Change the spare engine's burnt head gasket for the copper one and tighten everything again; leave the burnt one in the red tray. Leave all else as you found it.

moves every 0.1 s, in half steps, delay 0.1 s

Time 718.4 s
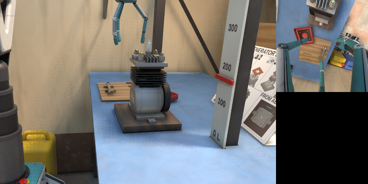C516 R487529511504600501400504492112t500438700i556532700m447530700e459447424

R454588585495362493500t500511500i490494500m510494500
R452588585495364493500t500511500i490494500m510494500
R452588583493364493500t500512498i490494500m510494493
R452588583491362492500t500512487i490494494m511494483
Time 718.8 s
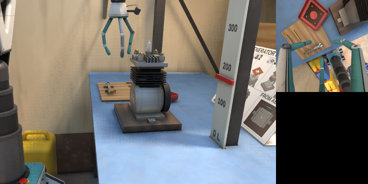C516 R480544525506600501435505424083t500452700i544525700m460523699e464455435

R452588585491362492500t500512477i490494484m510494473e518552579
R452588585491362492500t500512472i490494474m509495476e514552580
R454588583491364492500t500511481i490495474m508495485e509552583
R457584578489372492500t500510491i491495484m508495495
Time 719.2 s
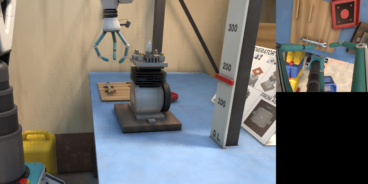C516 R473559538509600502507501400048t500470672i528516678m475514670e468464449

R461578568491386494500t500509498i491495494m505497499
R471562549493416495500t500505500i495497499m505498500
R480546531496446497500t500503500i496498500
R489526514t500502499i498499499m504498499
